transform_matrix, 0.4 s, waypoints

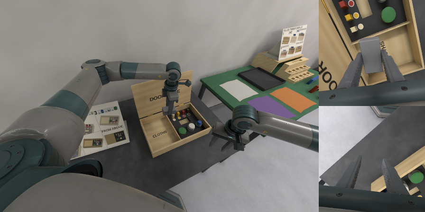R 462 -160 163, 0 0 -100, 5 100 0, 49. L 574 146 209, -1 0 -100, -84 -54 0, 43. Base. Head 22 48. Camera 130 30 747, 62 25 -75, 38 -93 0
right matrix: -0.999 0.053 0.001 0.462 0.053 0.999 -0.004 -0.160 -0.001 -0.004 -1.000 0.163; gripper: 0.049
left matrix: 0.543 -0.840 -0.006 0.574 -0.840 -0.543 0.005 0.146 -0.007 0.003 -1.000 0.209; gripper: 0.043
base: 0.000 0.000 0.000
head: 0.385 0.837

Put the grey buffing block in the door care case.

right matrix: -0.999 0.053 0.001 0.462 0.053 0.999 -0.004 -0.161 -0.001 -0.004 -1.000 0.163
left matrix: 0.710 -0.704 -0.001 0.656 -0.704 -0.710 0.006 0.038 -0.005 -0.003 -1.000 0.095; gripper: 0.038
head: 0.383 0.837
